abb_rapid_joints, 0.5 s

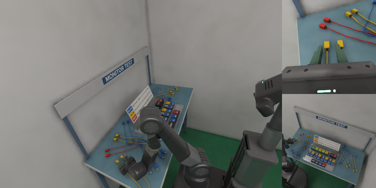R joints -26 41 122 -128 49 -15, 540 135 47, 83 -25 -50, -29 -96 0, 34. Torso joints 383. Base. Camera 67 501 920, 44 -73 -52, -89 -45 -13
MoveAbsJ [-26.4,40.6,122.4,-127.7,48.7,-15.3], vmax, fine, tool0;
g_MoveTo 34.0;
Set_torso [383.4];
Set_base [0.0,0.0,0.0];

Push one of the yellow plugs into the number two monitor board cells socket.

MoveAbsJ [-27.0,41.9,121.8,-127.3,49.5,-14.7], vmax, fine, tool0;
Set_base [0.1,-0.1,0.0];
